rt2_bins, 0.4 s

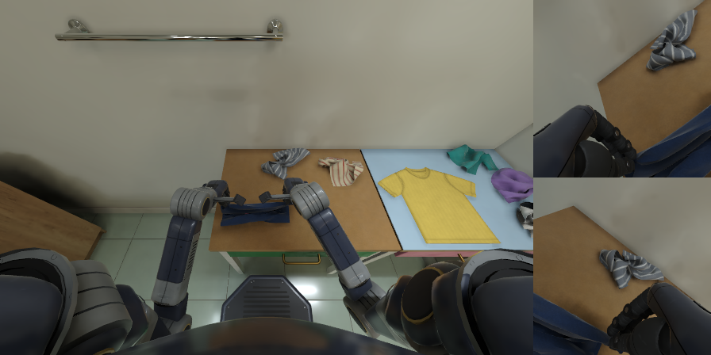R 411 -75 880, 0 3 -100, 100 1 0, 0, tips 15 39 126, 25 49 125, 7 51 127, -10 43 56, -22 42 51. L 401 148 879, 0 -4 -100, -100 0 0, 0, tips 15 -39 126, 24 -48 125, 7 -50 127, -10 -43 56, -22 -42 51. Base. Head 0 54. Camera 105 0 1447, 58 0 -81, 0 -100 0

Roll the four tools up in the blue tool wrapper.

0 151 128 128 129 135 128 255 128 128 128 128 128 128 128 128 128 128 128 128 128 128 128 151 128 129 128 134 128 255 128 128 128 128 128 128 128 128 128 128 128 128 128 128 128 128 128 128 128 128
